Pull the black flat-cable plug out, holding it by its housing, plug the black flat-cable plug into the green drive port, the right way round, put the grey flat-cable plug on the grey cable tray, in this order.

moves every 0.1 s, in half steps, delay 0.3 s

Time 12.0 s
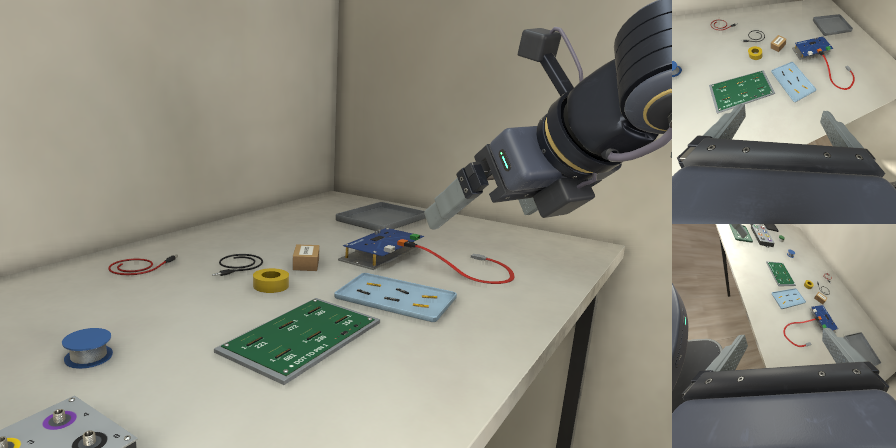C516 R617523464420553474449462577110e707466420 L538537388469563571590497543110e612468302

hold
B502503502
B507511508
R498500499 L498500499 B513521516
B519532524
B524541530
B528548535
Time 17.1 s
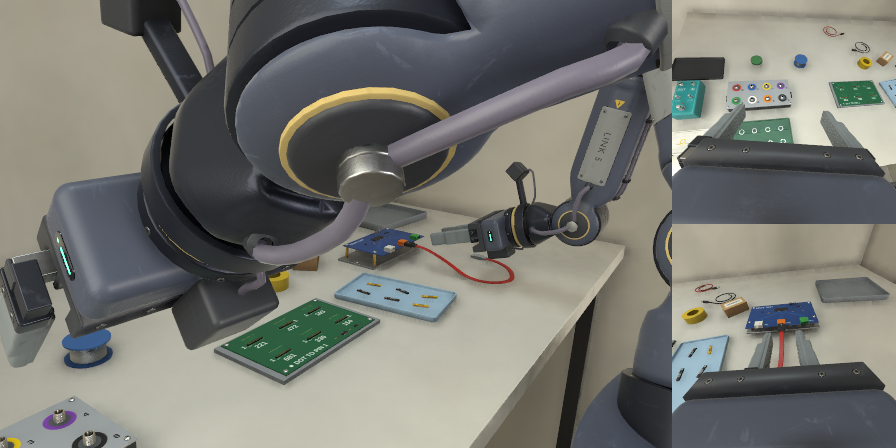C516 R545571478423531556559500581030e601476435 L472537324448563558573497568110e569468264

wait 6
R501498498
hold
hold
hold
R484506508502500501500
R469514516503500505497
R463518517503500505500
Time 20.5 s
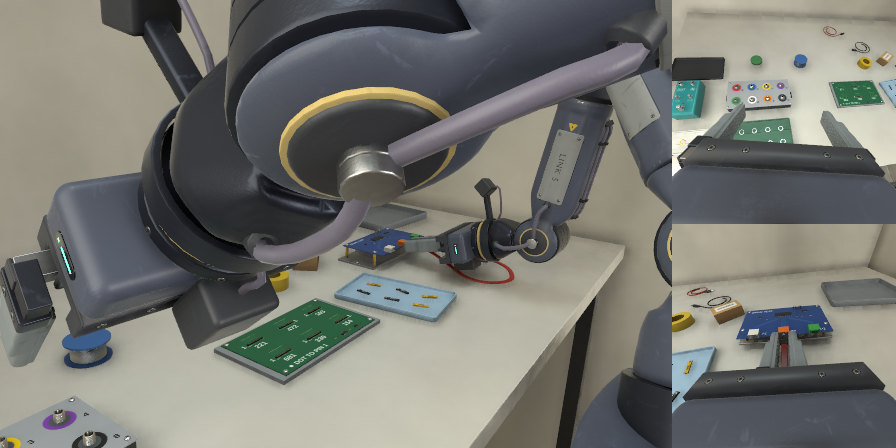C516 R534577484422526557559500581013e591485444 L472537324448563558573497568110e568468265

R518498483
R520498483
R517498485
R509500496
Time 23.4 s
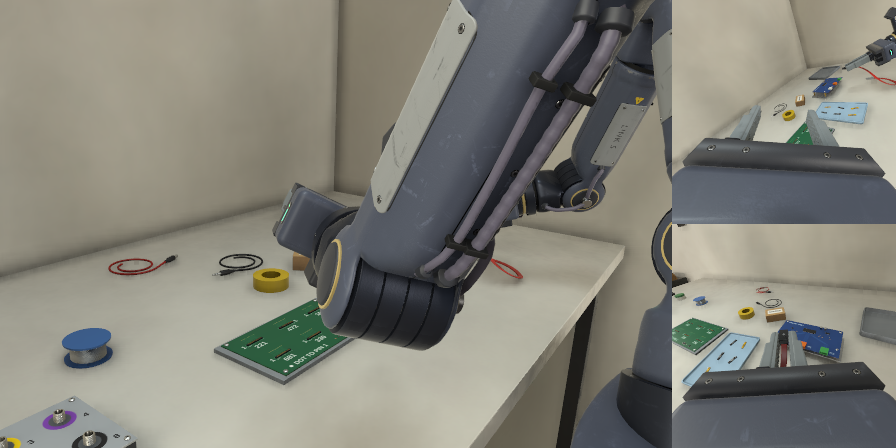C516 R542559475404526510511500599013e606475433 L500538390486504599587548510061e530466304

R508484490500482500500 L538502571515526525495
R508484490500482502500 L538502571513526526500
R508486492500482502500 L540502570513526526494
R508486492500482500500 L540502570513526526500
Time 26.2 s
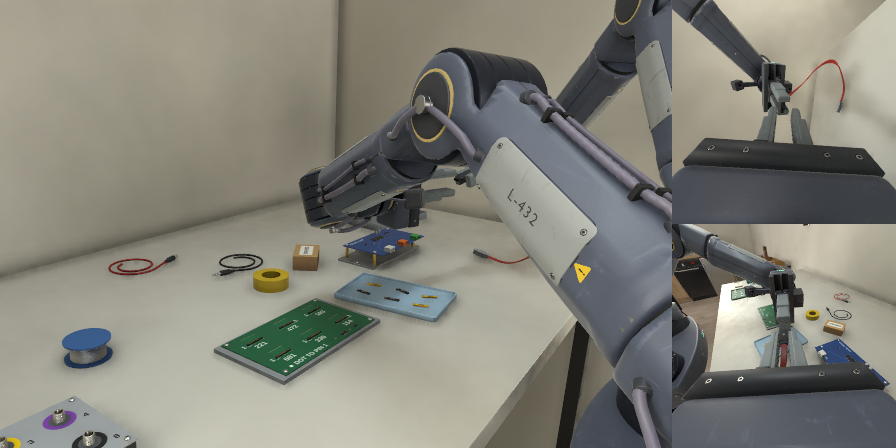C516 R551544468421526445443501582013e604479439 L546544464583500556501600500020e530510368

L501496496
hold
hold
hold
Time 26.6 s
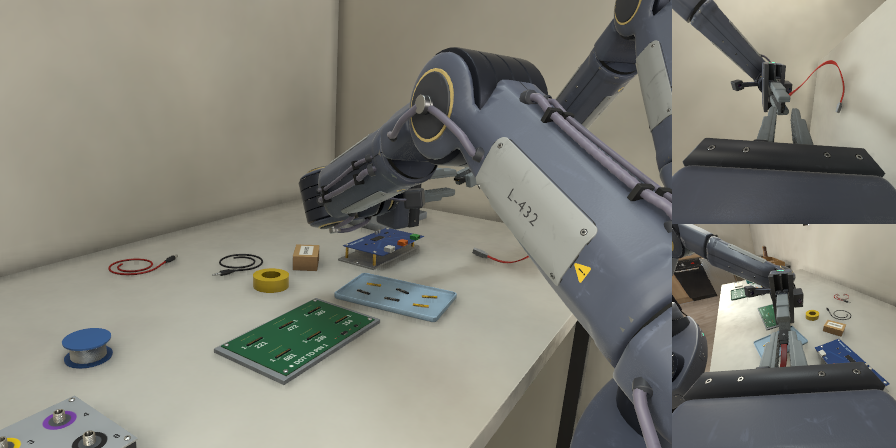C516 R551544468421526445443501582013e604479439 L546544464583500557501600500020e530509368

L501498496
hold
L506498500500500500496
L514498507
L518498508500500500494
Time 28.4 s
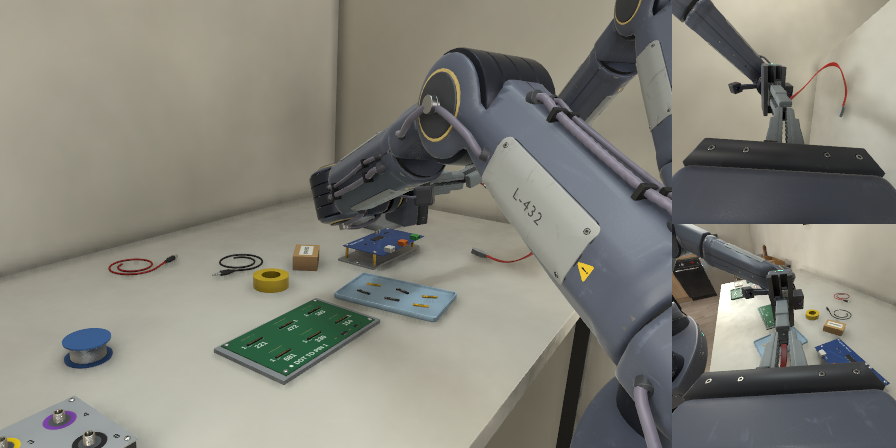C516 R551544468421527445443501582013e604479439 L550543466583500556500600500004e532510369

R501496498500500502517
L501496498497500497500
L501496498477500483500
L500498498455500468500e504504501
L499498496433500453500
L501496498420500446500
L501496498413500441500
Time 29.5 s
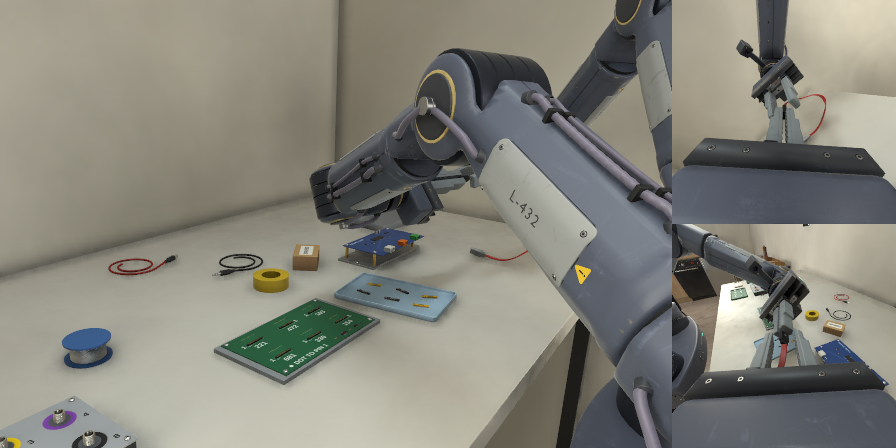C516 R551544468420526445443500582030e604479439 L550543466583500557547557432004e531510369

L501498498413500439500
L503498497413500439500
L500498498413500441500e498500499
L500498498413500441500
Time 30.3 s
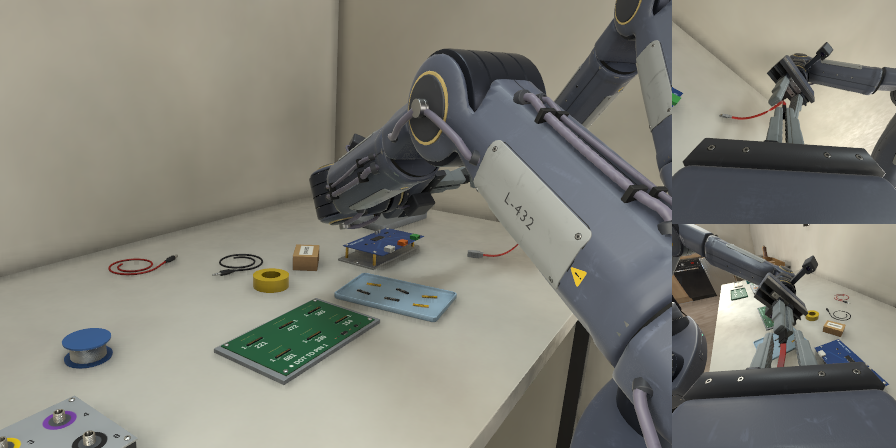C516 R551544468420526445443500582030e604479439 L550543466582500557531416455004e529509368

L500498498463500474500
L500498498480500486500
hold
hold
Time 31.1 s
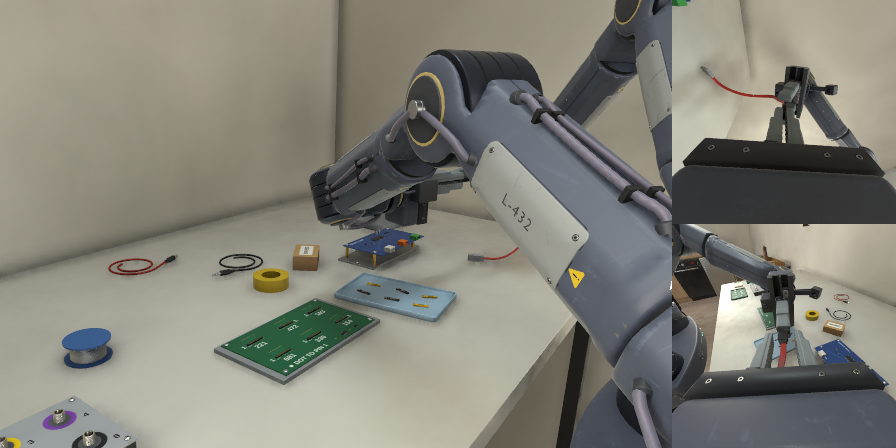C516 R551544468420526445443500582030e604479439 L550543466582500557500400500004e529509368

R500498498
hold
hold
L503498495
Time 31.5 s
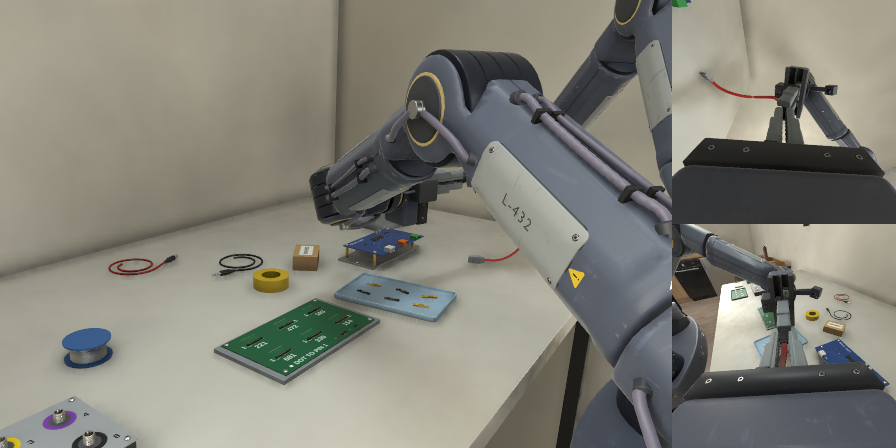C516 R551544468421526445443500582013e604479439 L550543467582500557500400500004e529509368

hold
hold
hold
hold
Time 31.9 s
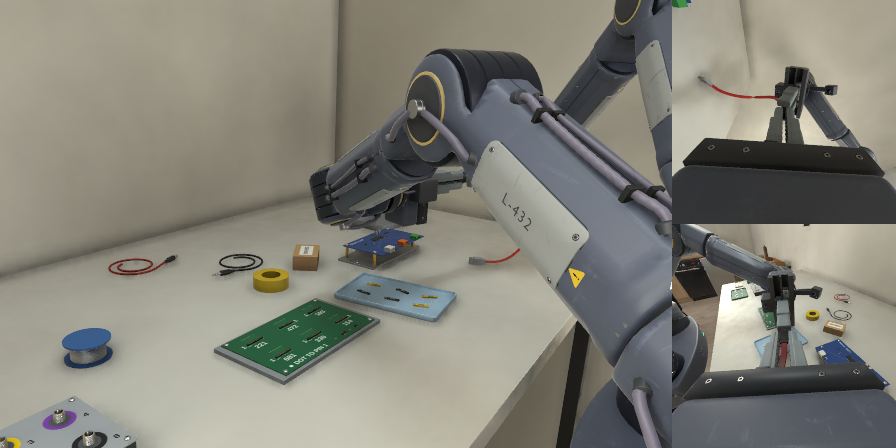C516 R551544468421526445443501582013e603479439 L549543467582500557500400500004e529509368

hold
hold
hold
hold
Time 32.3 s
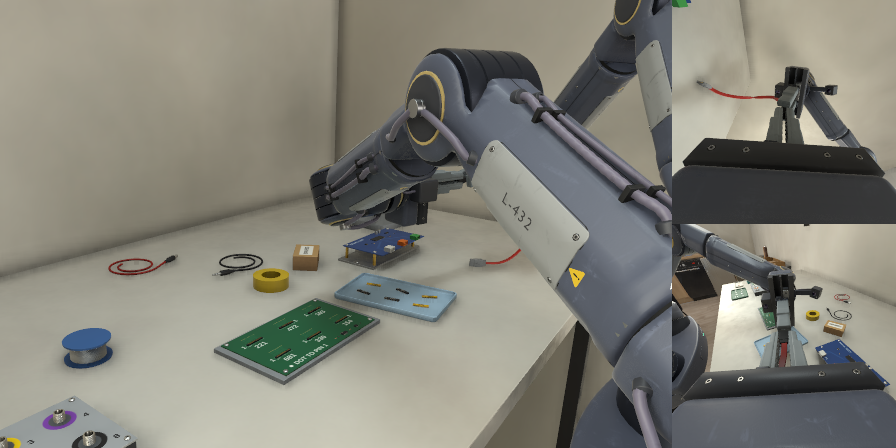C516 R551544468421526445443501582013e604479439 L549543467582500557500400500004e529509368

hold
hold
L503498495500502500518
hold
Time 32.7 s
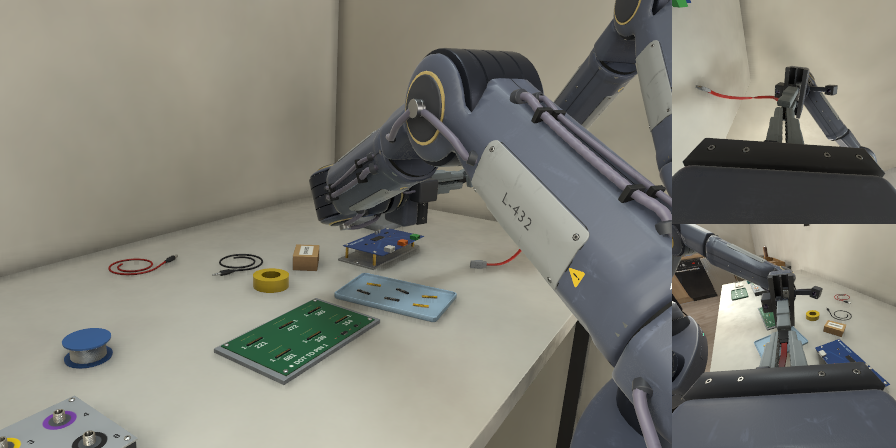C516 R551544468421526445443501582013e604479439 L549543467582500557500400500004e529509368

hold
hold
hold
hold
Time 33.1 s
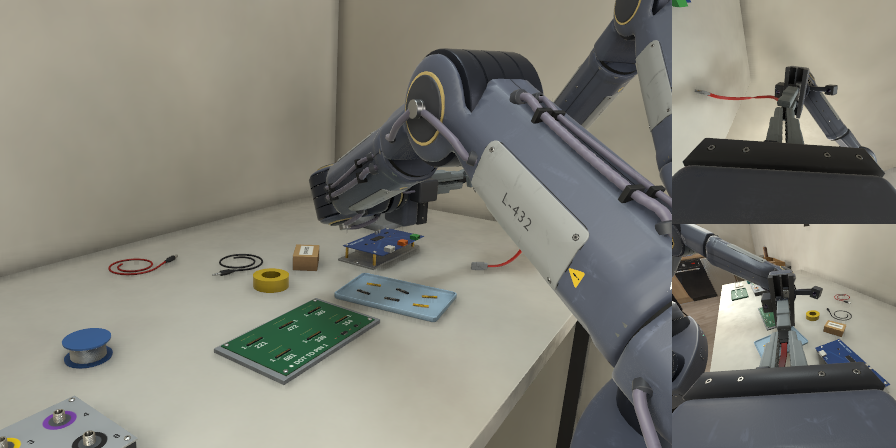C516 R551544468421526445443501582013e604479439 L549543466582500557500400500004e529509368

hold
hold
hold
hold
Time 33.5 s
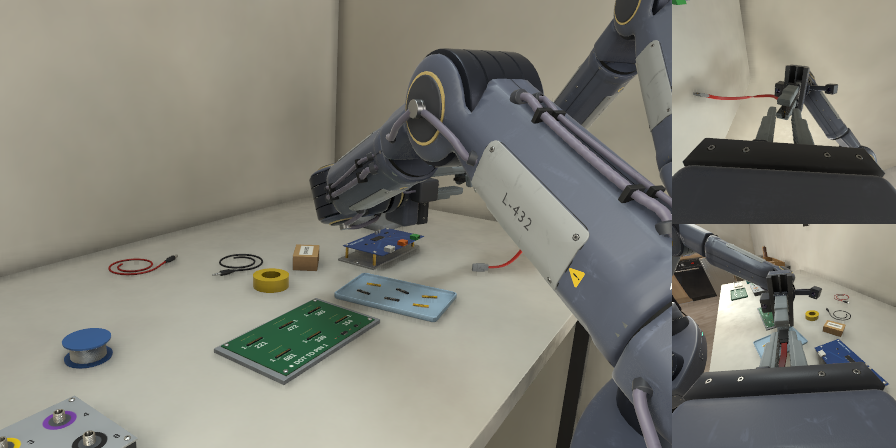C516 R551544468420526445443500582013e603479439 L550543466583500556500400500022e529509368

R509500504 L482498486
R517502510502502500500 L466498471
R512508514500510500500 L465496466503500505500
R503516514500520500500 L473492468505500511504e497480486
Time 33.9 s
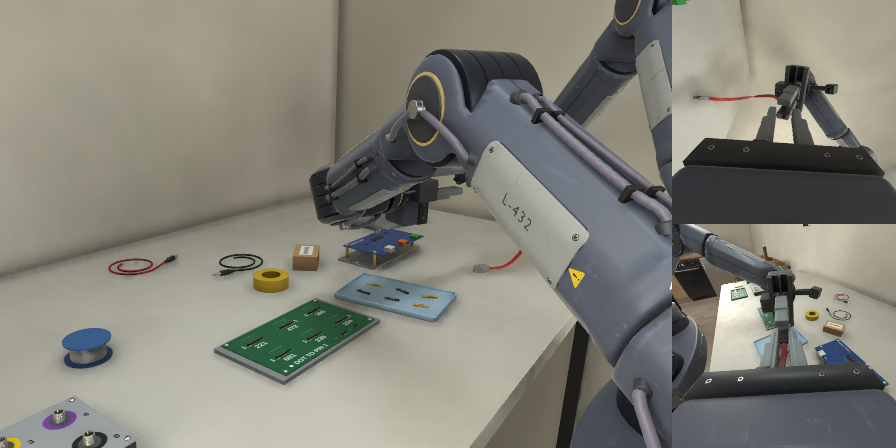C516 R552544468420526445443500582013e604479439 L548543465583500556500400500022e528509367

R498522515500530500500 L481494472507500519500
R494520516500534500500 L490494476510500524506
R492522516500536500500 L492494475511500528500
R490524517502536500500 L492496475511500528509
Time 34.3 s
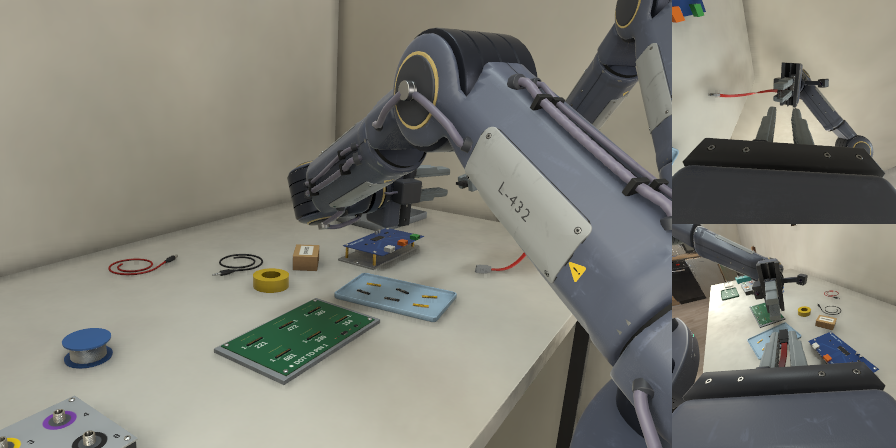C516 R553548472414526457455500589013e605479439 L542543459582505557508400497022e526504364

R490526517502536500500 L492496475511502526500
R492526516500538500500 L492494475511502526500
R494526518500538500500 L492494475511500528500
R494526518500536500500 L491492473511500528505
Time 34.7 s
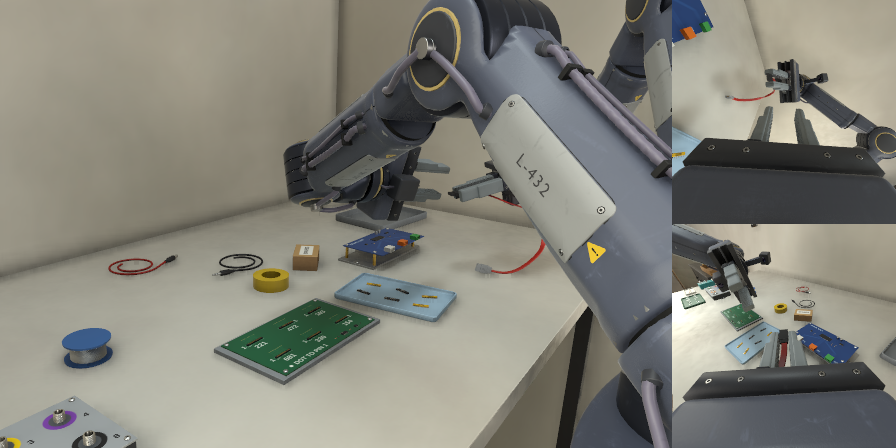C516 R550553476405526481480500598013e606477437 L540542454580516557527404489031e528497360

R494526518500536500500 L490494476509500527500e523470484
R494526518500536498500 L490494476509500527500
R496526517500536498500 L492494475511500528500
R496528516500538500500 L491492473511500528505
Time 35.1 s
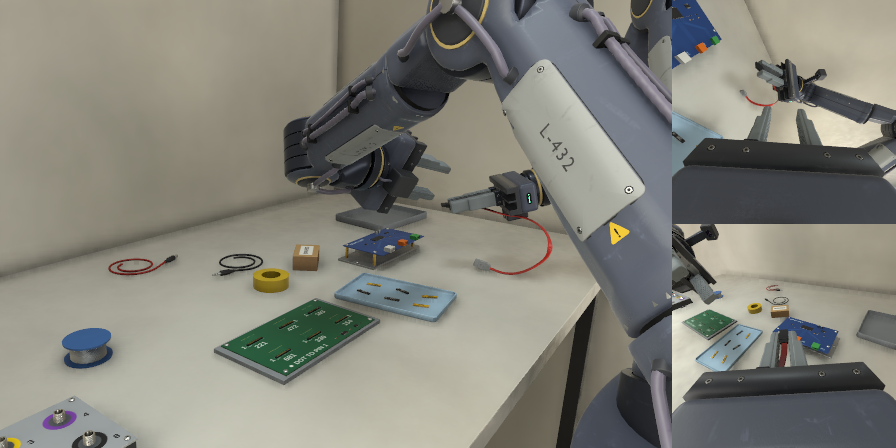C516 R549559480404526508508500600013e607477436 L538541449576528559546413482036e532490356

R496526516502538500500 L492492475511502526500
R496526517500536500500 L490494476511502526500
R496524517500536500500 L490494476509500529500
R498524515500536500500 L490492476509500529505
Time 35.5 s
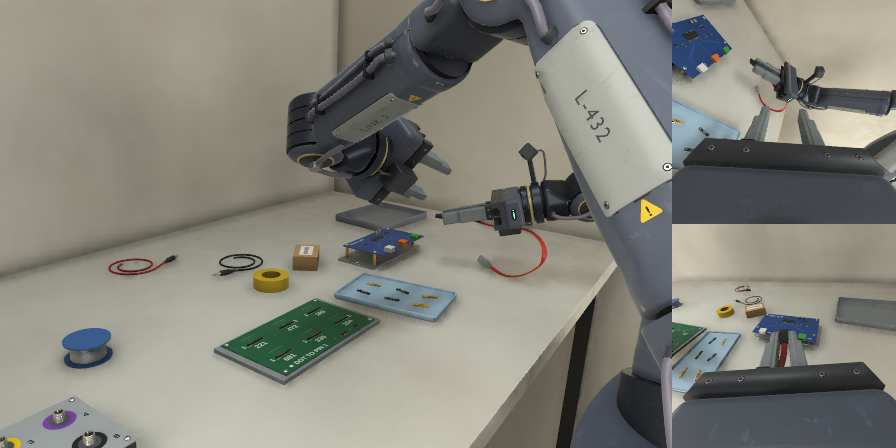C516 R548565485410526533535500594013e605477436 L535540445569537562562426475041e536484351

R497524513500526500500 L490492476511500526500
R491524515500516500500 L487494474511500526500e523478476
R489524513500508500500 L490492476511500526500
R486522510 L492492477511500526504
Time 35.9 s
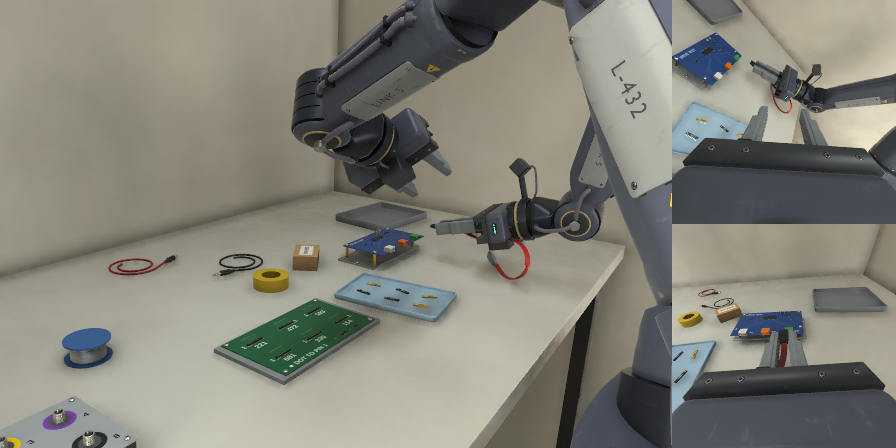C516 R547571488420527554556500583013e602480440 L533539440561546565576443470046e540478345

R487516507 L493492481508500523500
R491508504 L494496485504500516500
R496504501 L498496490502502508500
R498500499 L499496494503500503500
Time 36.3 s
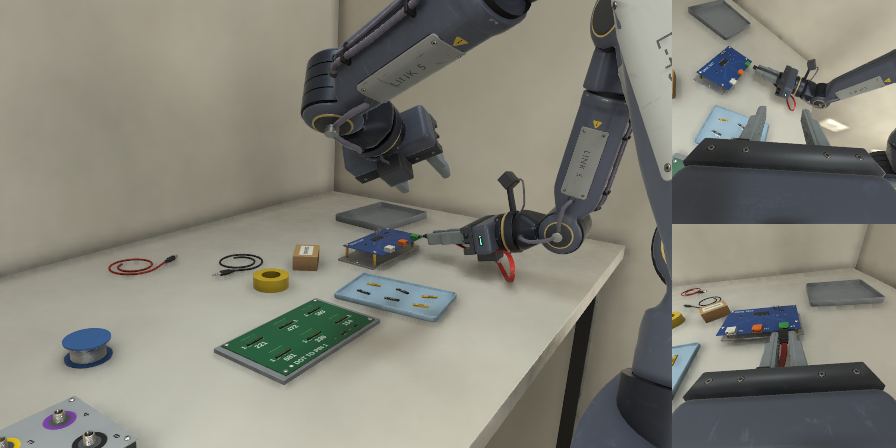C516 R544576491422527557559500581013e598484444 L531537435551552569585460466050e544473339

hold
R500498498
hold
hold
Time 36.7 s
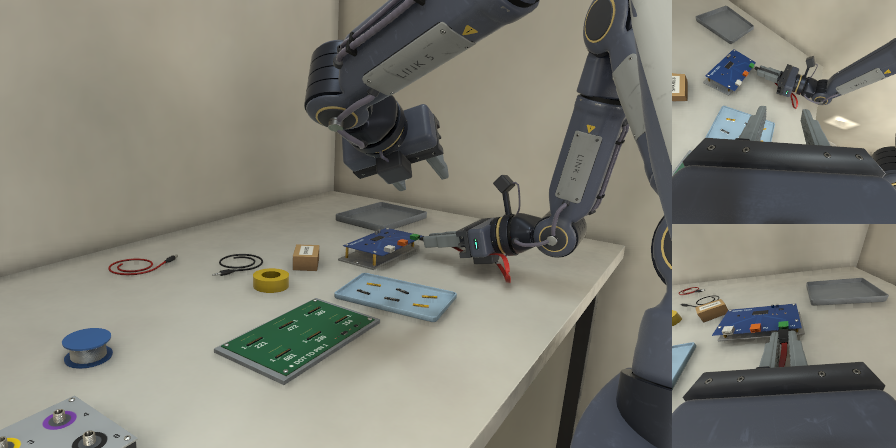C516 R543577492422527557559500581013e597485445 L530537434549553569587464466050e545472338

hold
R500498500
R498498500
R496498501
R497498503
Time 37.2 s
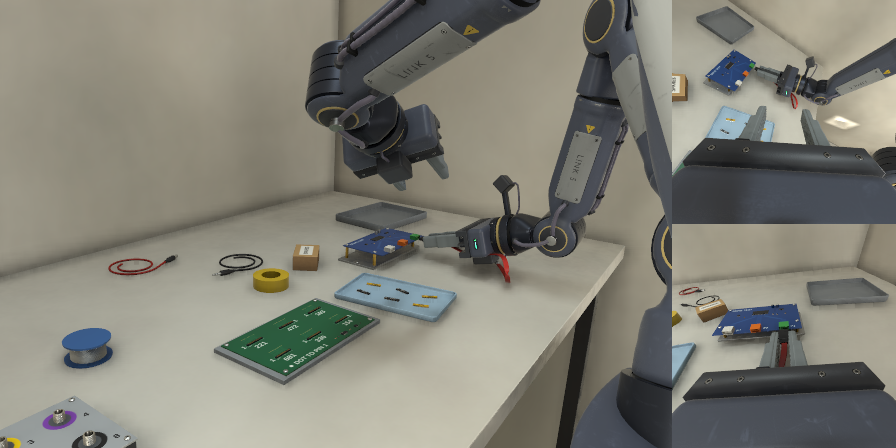C516 R543577492422527557559500581013e597485445 L530537434549552569587464466050e545473338

R497498503
R494498501
R495498503
R493498504
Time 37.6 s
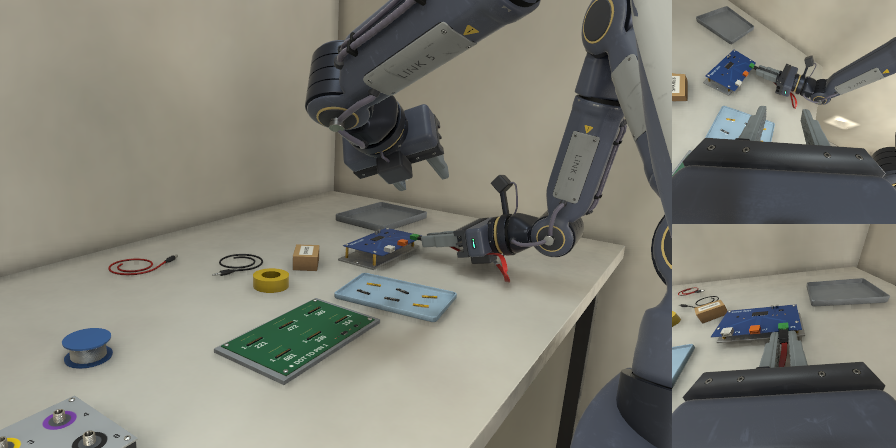C516 R542577493422527556559501581013e597485445 L530537434549552569587464466050e545473338

hold
hold
hold
R491498506
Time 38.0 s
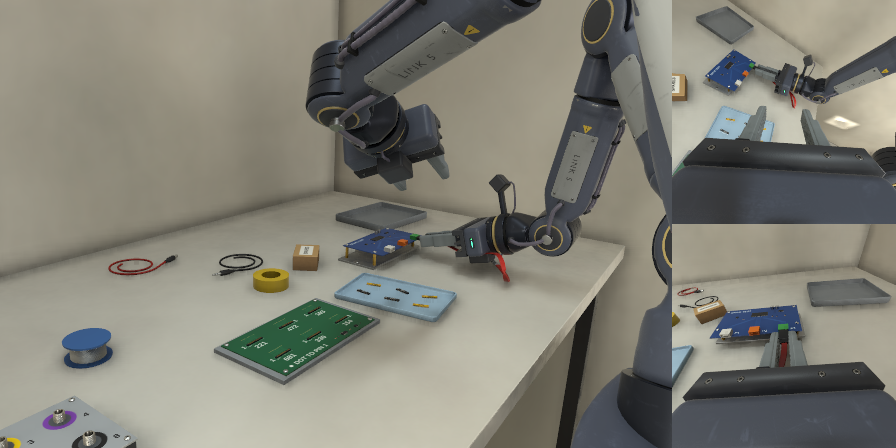C516 R542577493422527556559501581013e596485445 L531537434549552569587464466050e545473338

R488498509
R486498510
R484498510
R484498510
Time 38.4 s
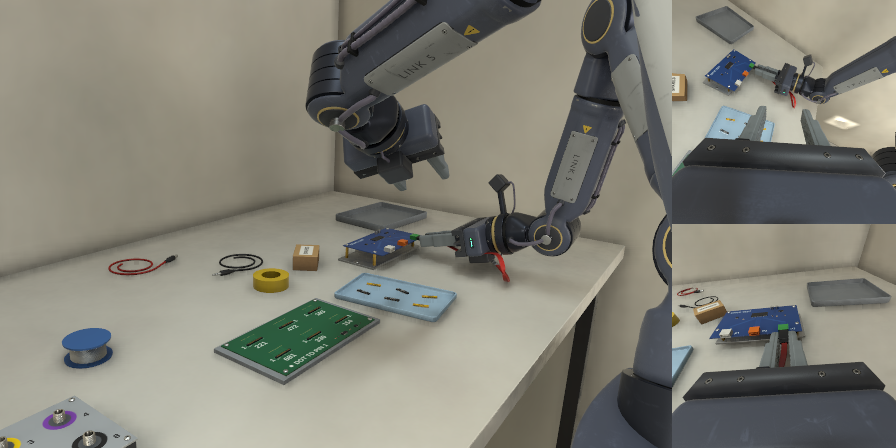C516 R541577493422527556559501581013e596485446 L530537434549552569587464466050e545473338

R486498510
hold
hold
R491498506
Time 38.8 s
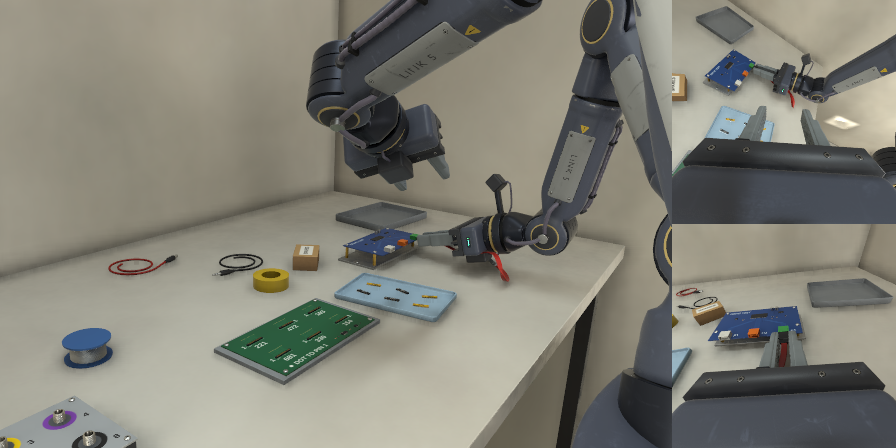C516 R541577494422527556559501581013e596485446 L531537434549553569587464466050e545473338

R497498503
R502498500
R503498497
hold
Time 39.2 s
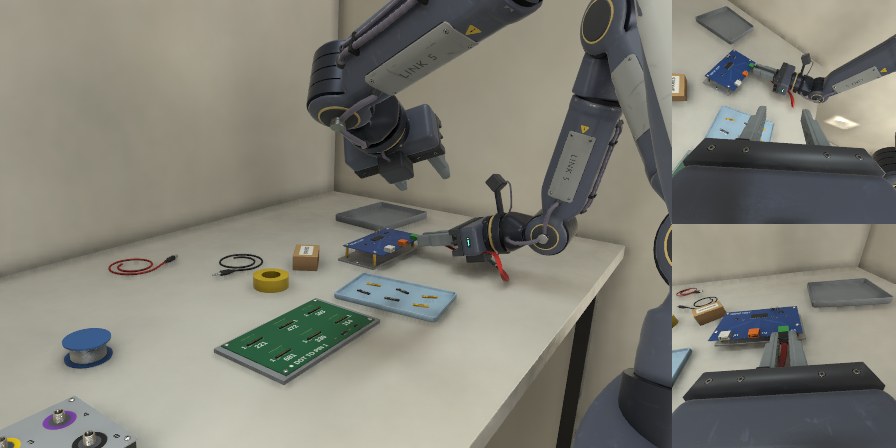C516 R541577494422527556559501581013e596485446 L530537434549553569587464466050e545473338

R503498495
hold
hold
R501498498
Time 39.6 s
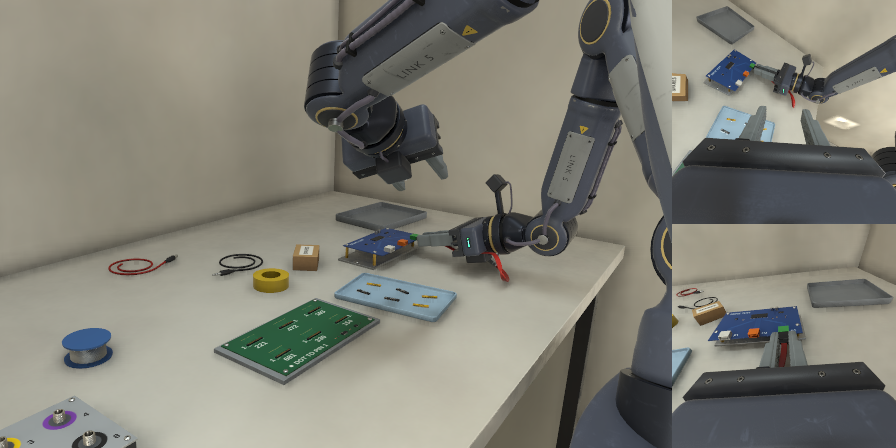C516 R541578494422527557559501581013e596485446 L530537435549552569587464466050e545473338

R501498498502500500517
hold
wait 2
R500496498
hold
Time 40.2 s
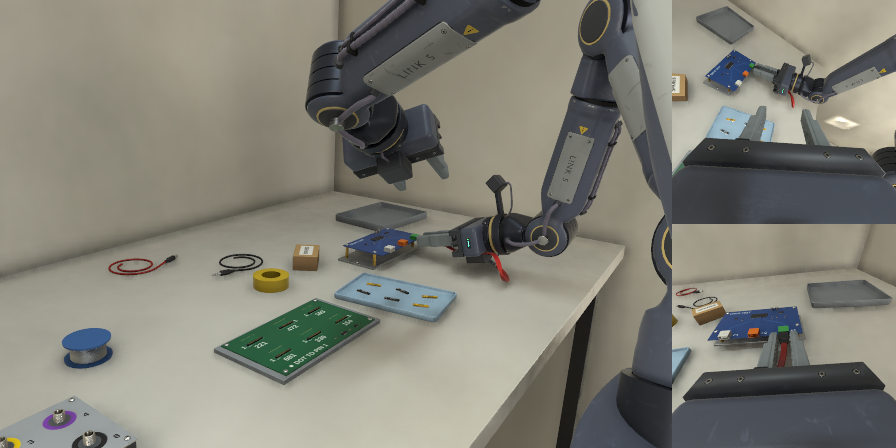C516 R541578494422526557559500581030e596485446 L530537434549552569587464466050e545472338

R503494497
R514474488
R528456479498500499503
R538456470493500489500 L501498496
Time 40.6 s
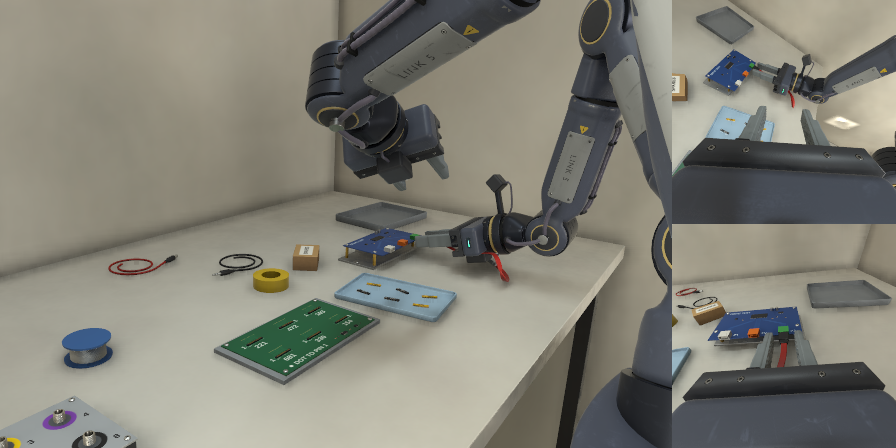C516 R541577494422526557559500581030e596485445 L530537434549552569587464466050e545473338

R545468464487500481504
R549478459482498476500
R555482455479498472500
R557484455478498470500
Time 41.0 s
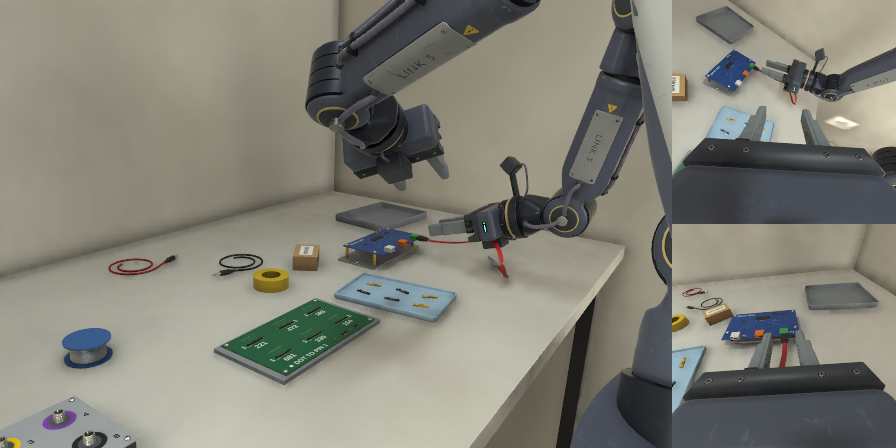C516 R548569488424535555559500581034e605475433 L530537434549552569587464466050e545473338

R557484455478498470505
R554486460481498472500
R547488466483498475500
R540488469486498479500e516492442
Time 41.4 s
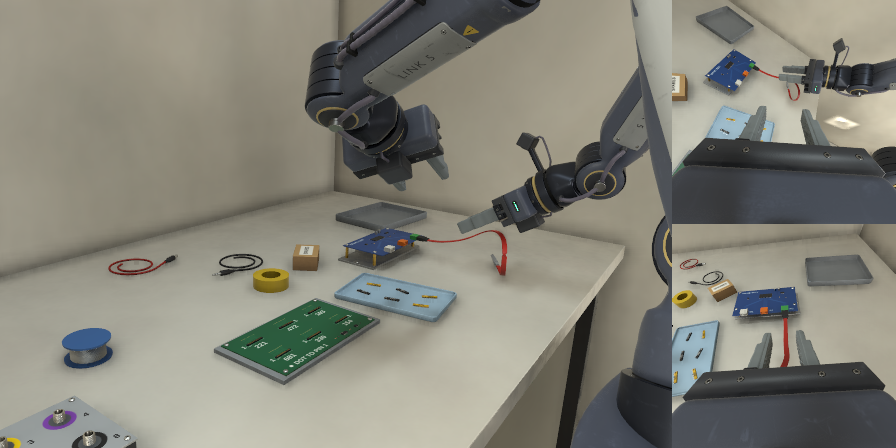C516 R560566479434559547558500582039e617466412 L530537434549553569587464466050e545473338

R535490475487500483500
R528494479488500486500
R517496485494500491500
R508496492497500495500
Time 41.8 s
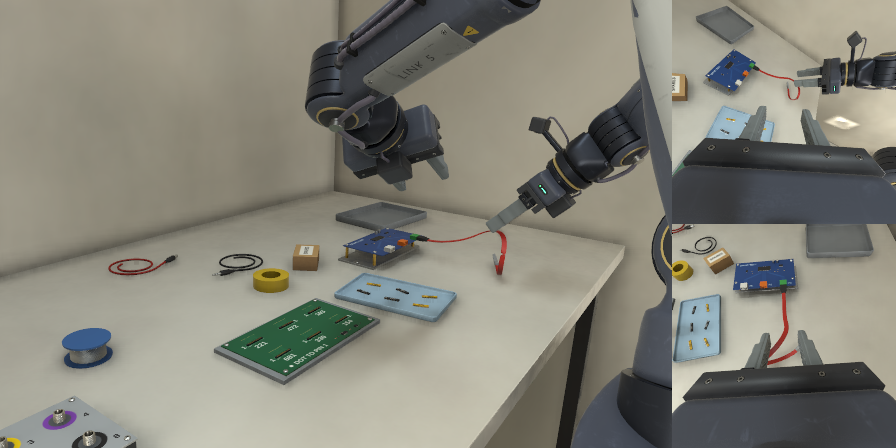C516 R570563473444573540557500582039e622464399 L530537434549552569587464466050e544473338

R504498493
hold
hold
hold
